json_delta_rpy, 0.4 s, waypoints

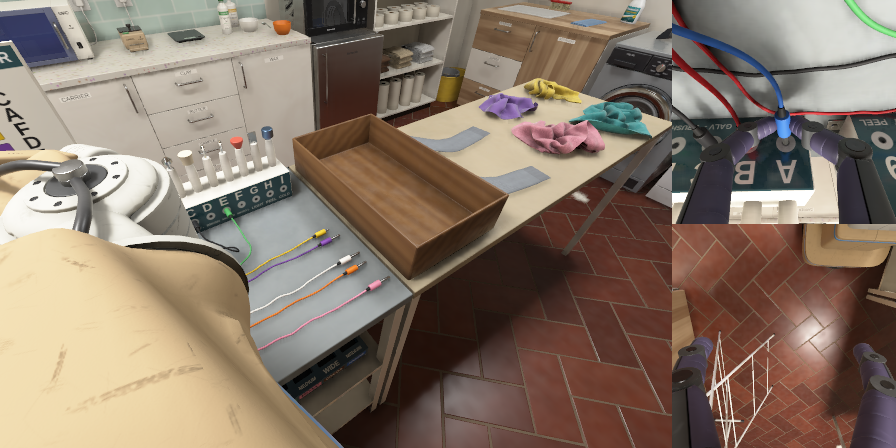R 365 -367 252, 0 0 -100, 0 100 0, 126, tips 0 -74 146, 0 74 147. L 13 708 46, 1 45 -89, -100 1 0, 9, tips 0 12 146, 0 -14 147. Base. Head 55 44. Camera 63 69 591, 41 59 -70, 82 -57 0

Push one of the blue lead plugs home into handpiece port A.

{"right": {"position": {"x": 0.1, "y": -0.8, "z": -0.3}, "thumb": {"thumb_x": 0.0, "thumb_y": 0.1, "thumb_z": 0.0}}, "left": {"position": {"x": -0.8, "y": 10.1, "z": -0.1}, "rotation": {"roll": 0.2, "pitch": 0.5, "yaw": -0.5}, "grip": 0.00, "thumb": {"thumb_x": 0.0, "thumb_y": -19.0, "thumb_z": -10.0}, "index": {"index_x": 0.0, "index_y": 29.2, "index_z": -16.1}}, "base": {"forward": 0.3, "left": 0.0, "turn_left": 0.0}, "head": {"pan": -0.1, "tilt": 0.0}}
